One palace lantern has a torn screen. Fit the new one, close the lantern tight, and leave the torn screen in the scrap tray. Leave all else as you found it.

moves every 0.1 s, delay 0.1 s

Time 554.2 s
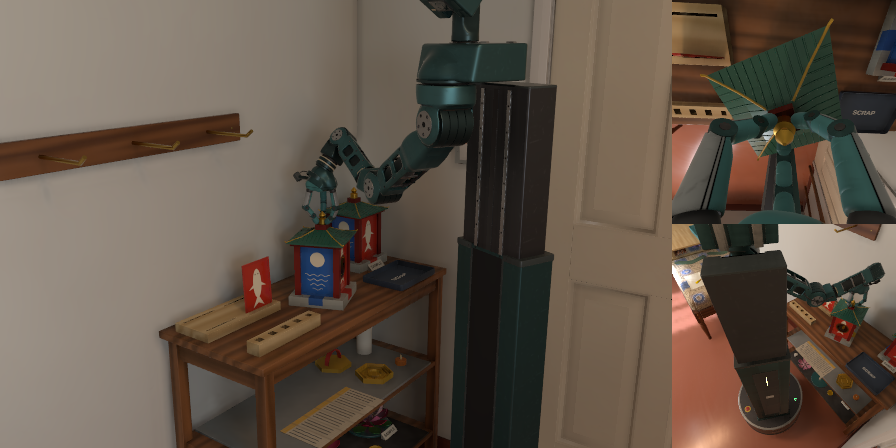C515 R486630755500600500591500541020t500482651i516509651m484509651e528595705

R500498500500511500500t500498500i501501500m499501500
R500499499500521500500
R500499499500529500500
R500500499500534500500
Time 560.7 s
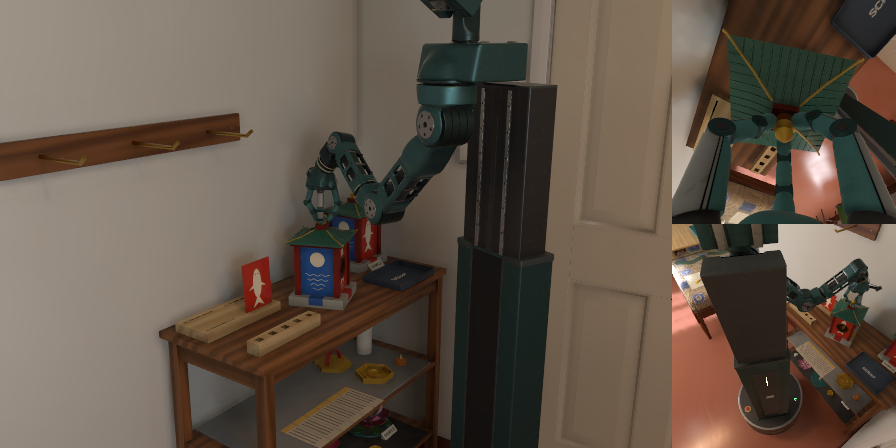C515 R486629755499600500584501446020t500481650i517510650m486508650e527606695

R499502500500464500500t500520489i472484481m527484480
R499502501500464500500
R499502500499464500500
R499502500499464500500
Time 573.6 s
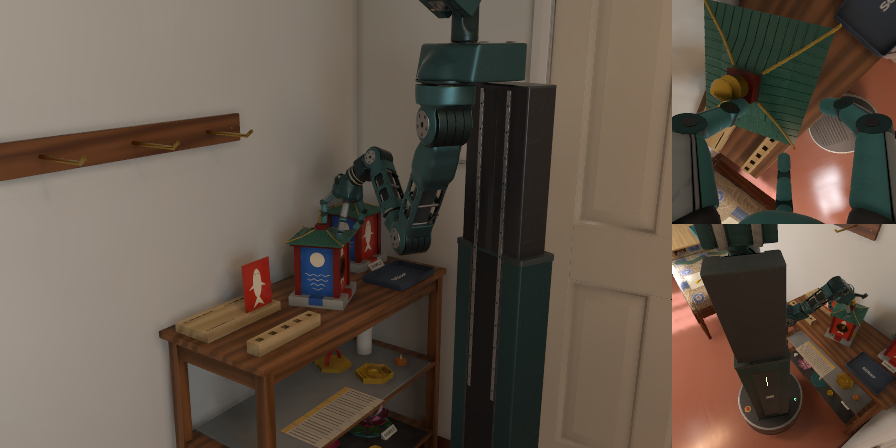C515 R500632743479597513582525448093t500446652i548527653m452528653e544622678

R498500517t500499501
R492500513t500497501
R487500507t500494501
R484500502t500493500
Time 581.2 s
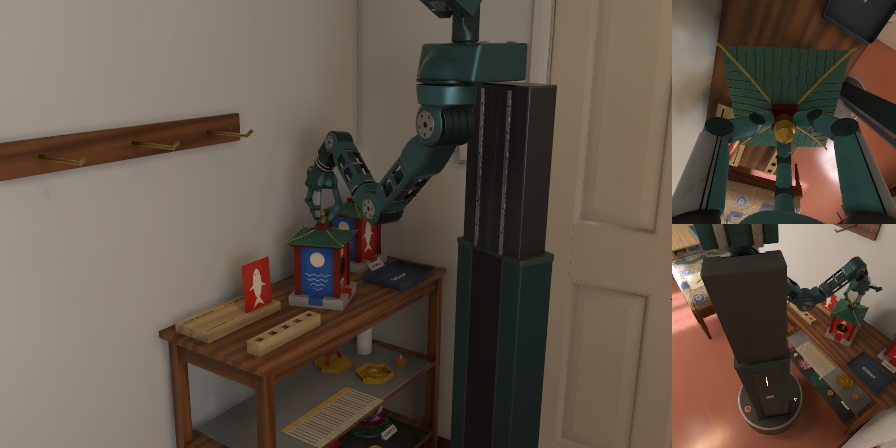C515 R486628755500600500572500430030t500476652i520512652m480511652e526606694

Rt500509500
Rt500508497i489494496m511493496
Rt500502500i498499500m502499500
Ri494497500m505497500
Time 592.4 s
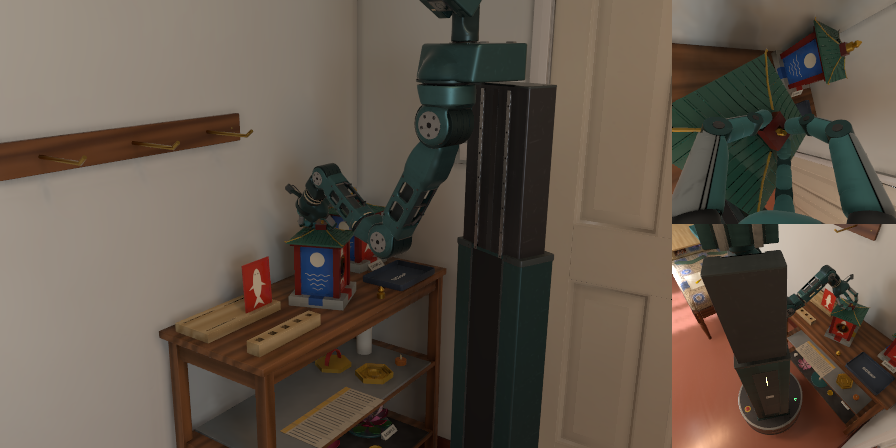C515 R486632756521562576592461506025t500475652i509505646m477513652e529621671

R500478500t500514494
R500470500t500515494i499499500m519489491
R500465500i498499499
R500465500
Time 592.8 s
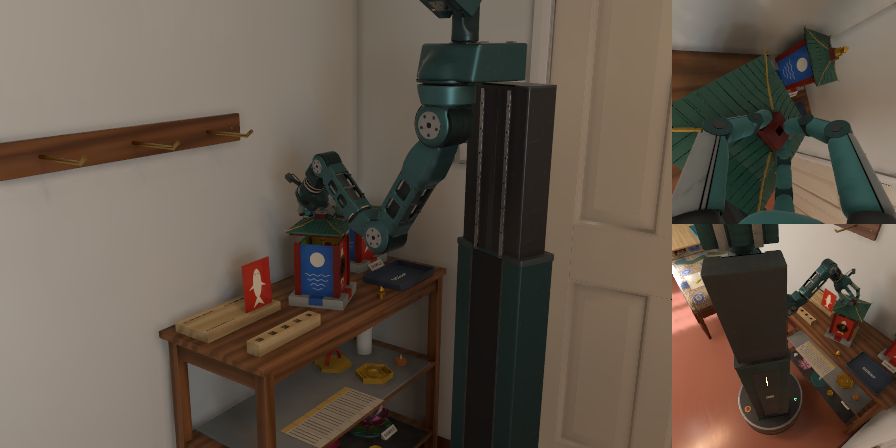C515 R486622756521562576592461506024t500475652i508504645m477513652e527619673

R500473499m520489491
R501483499
R501492499
R500497500
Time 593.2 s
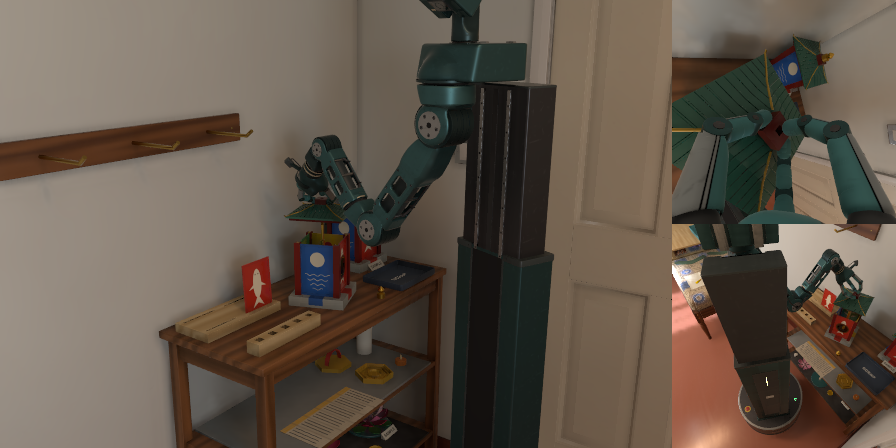C515 R486612756521562576592461506023t500475652i506504644m477513652e522615678

hold
hold
R496495500500499500500
R490492497499498500500
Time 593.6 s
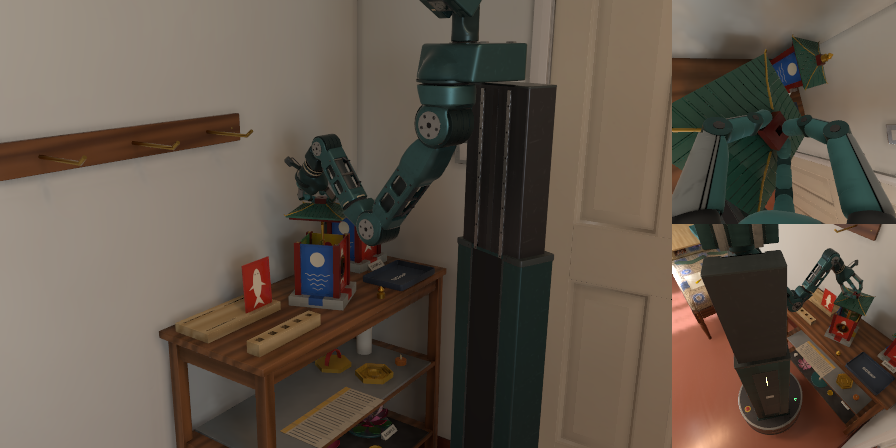C515 R486612756521562576592461506023t500475652i506504644m477513652e522615678

R478494482499494500500
R467498465499491499500
R461498455499489499500
R459498453499489500500
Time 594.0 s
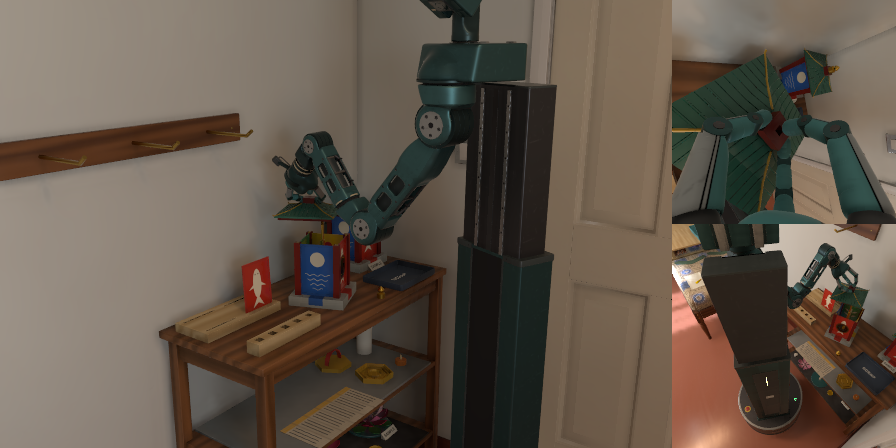C515 R475610746514563576590460516023t500475652i506504644m477513652e518614676

R458499453498489500500
R459499454498489499500
R459498454498488500500
R459499454499488500500
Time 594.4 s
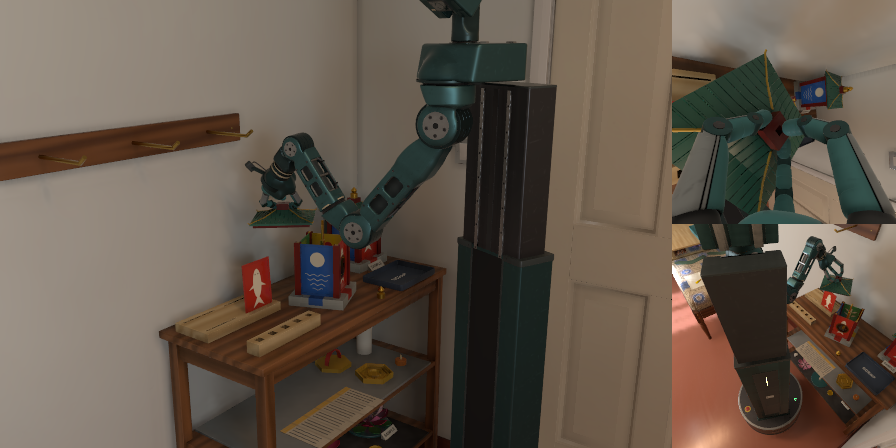C515 R456609727502564577586460531023t500475652i506504644m477513652e511613668

R459499453499489500500
R459498453498489500500
R458498453498488500500
R458500454498487499500
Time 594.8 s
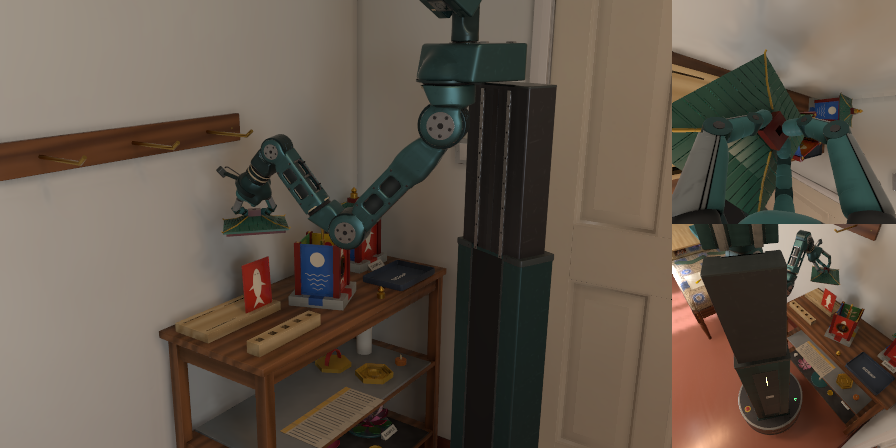C515 R438609707490566574580461546023t500475652i506504644m477513652e504611659

R458505457499486500500
R459514462500483500500
R462529473501479500500
R468543487502477501500
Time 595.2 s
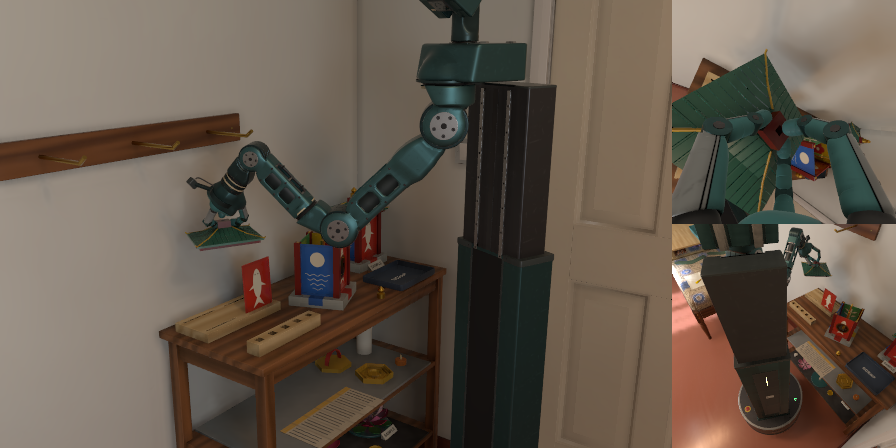C515 R419613690474566570567460563023t500475652i506504644m477513652e498607652

R477554503502476501500
R485558514502477501500
R490559520503479502500
R492558520503480502500
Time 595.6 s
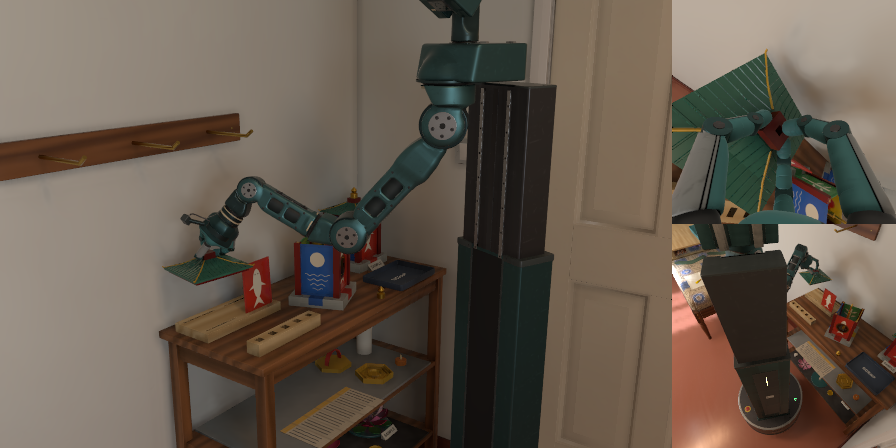C515 R409636691452564560543458580023t500475652i506504644m477513652e504612654

R495552516502484501500
R497544511502490501500
R499534506501495501500
R501523502
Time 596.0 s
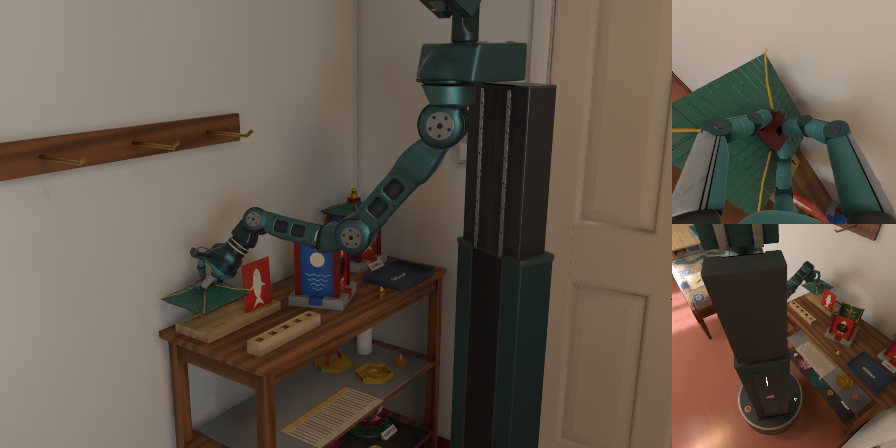C515 R406657696440561551528456585023t500475652i506504644m477513652e508614659

R501510501
R501503500
hold
hold
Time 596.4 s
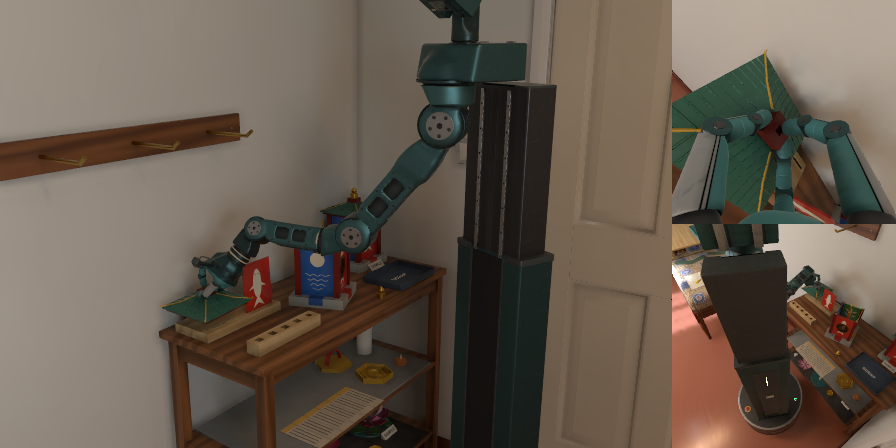C515 R406661696439561551527456586023t500475652i506504644m477513652e508614659

R500506500
R500514500
R500521500
R500524500
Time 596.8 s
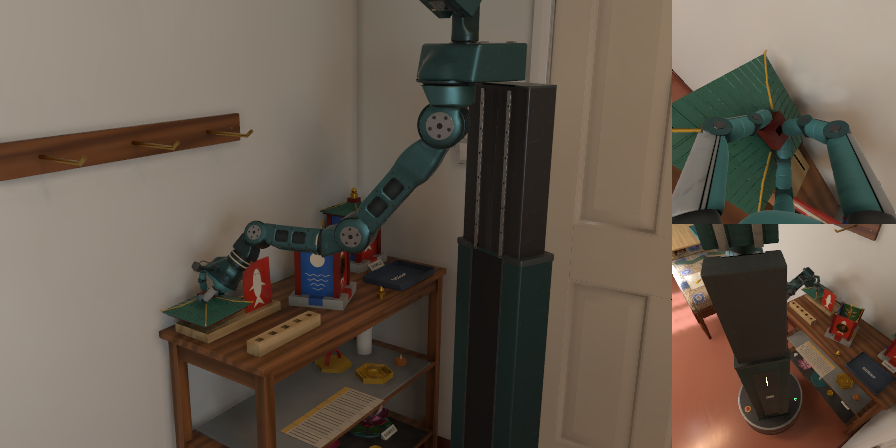C515 R406665696439561551527456586023t500475652i506504644m477513652e507613660

R501521500
R501514500501500500500
R501506500
hold
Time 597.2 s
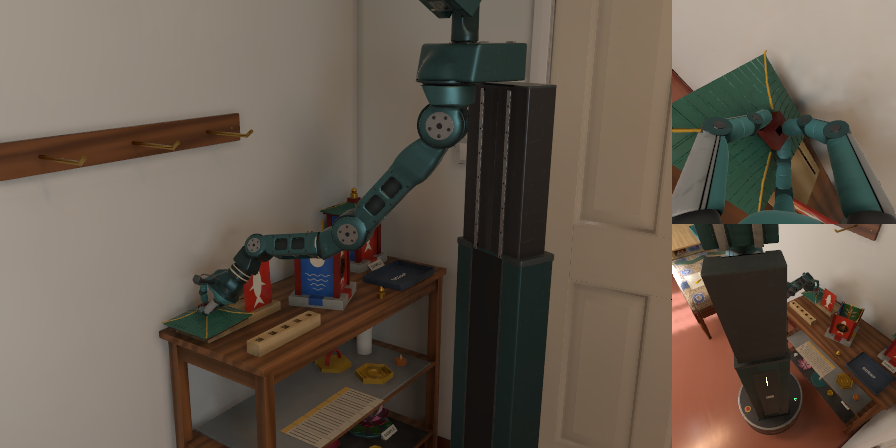C515 R406673697439561551527455585023t500475652i506504644m477513652e506612660

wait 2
Rt500512495m515492493
Rt500504499m505497498
Rt500499500m499500500
Rt500499500i501501500
Rt500498500i502501501m499501500
Rt500498500i503502501m498501500
Rt500495500i509505503m495503500
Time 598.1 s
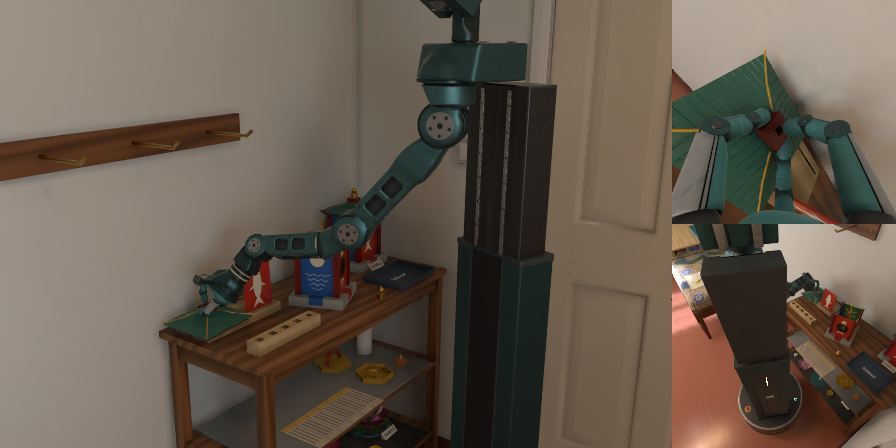C515 R406673696439561551527455585027t500472653i507504645m475514653e506612660

Rt500491499i517510505m492504499
Rt500494500i518510506m495503500
Ri515508505
R499499500i509505503
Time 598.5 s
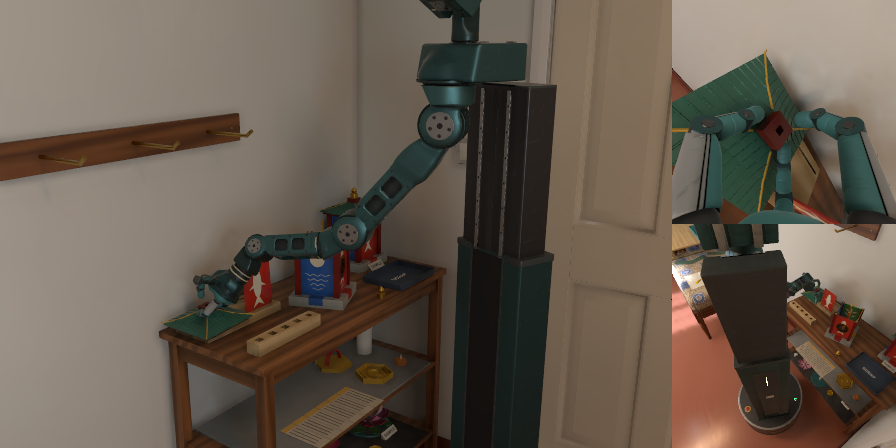C515 R406673696439561551527455585049t500464652i523513650m469518652e506612660

R499497500i505503501
R500492500
R501482499
R500474500
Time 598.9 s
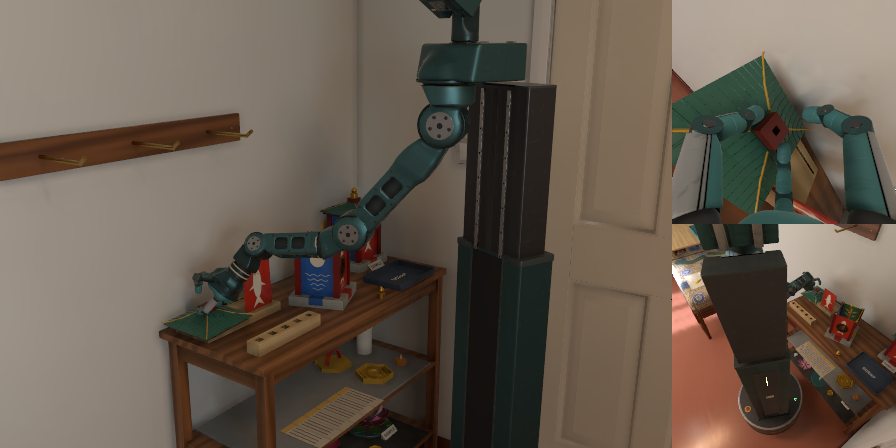C515 R406671696439561551527455585054t500464653i530517652m469518653e506612660

R500475500
R500481500
R500490500
hold
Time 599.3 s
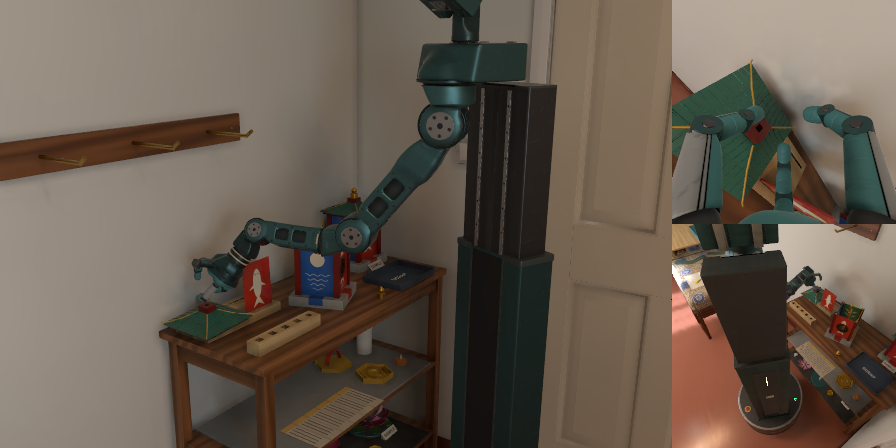C515 R406661696439561551527455585054t500464653i530517652m469518653e508614659

hold
R506494499t500503500i499499501m503499500
R514487498t500506500i494496501m507496500
R526478499498503501500i492495501m509495500
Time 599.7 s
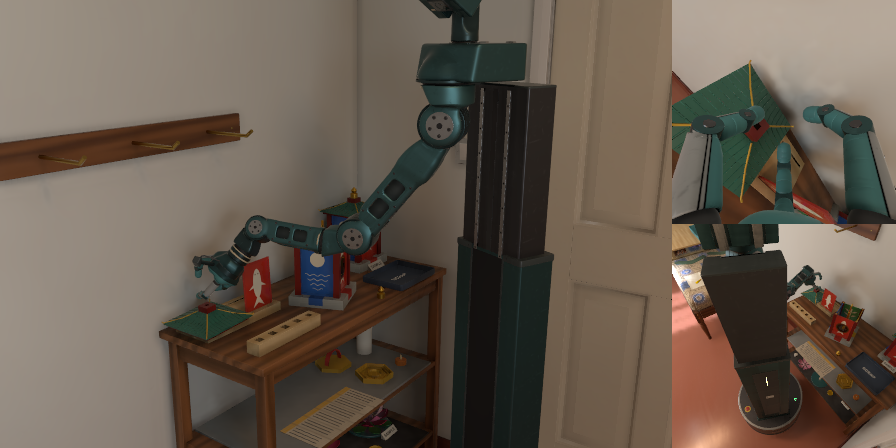C515 R407659696439561551527455585052t500466653i530517652m470517653e509614659

R536469503495507502500t500506500i495497500m504497500
R543466510491514503500t500503500
R545467518487520503500t500506498i494496497m505497498
R545468523484523504500t500503500i498499500m502499500
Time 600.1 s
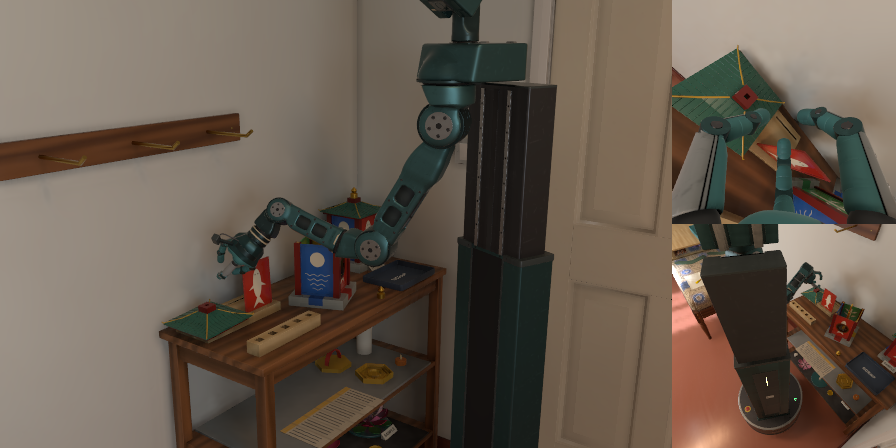C515 R423647698445564553541465584039t500472653i523514653m476514653e519621657

R545470527482526504500t500505499i494497498m506497498
R546472529482527504500t500509497i489494495m511494495
R546473530482527505500t500499501i502501501m499500501
R547476531483527505500t500497501
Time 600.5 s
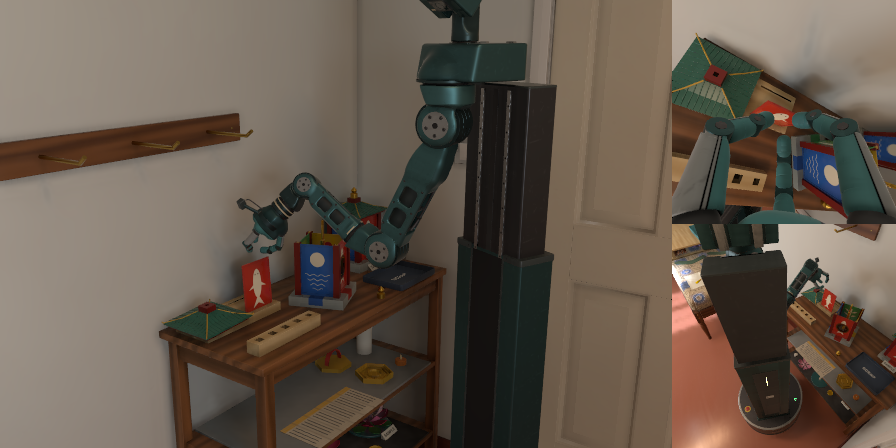C515 R443634709460574553571488570021t500480650i515509649m484509649e526623660

R547478533483527504500
R546482536483527503500
R545485538484527502500
R545488539484527501500
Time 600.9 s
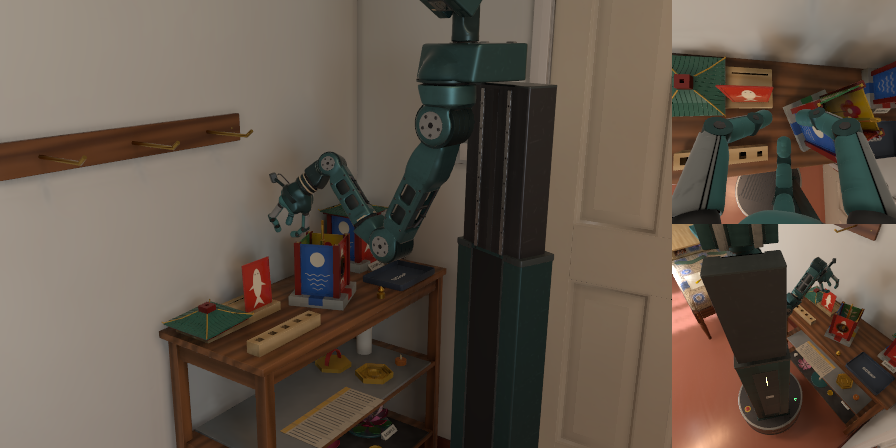C515 R464626723474585546593508537034t500475652i522513653m478512653e529623667

R545491540484526501500
R545493540483526500500
R545494541482526499500
R545496541480526499500
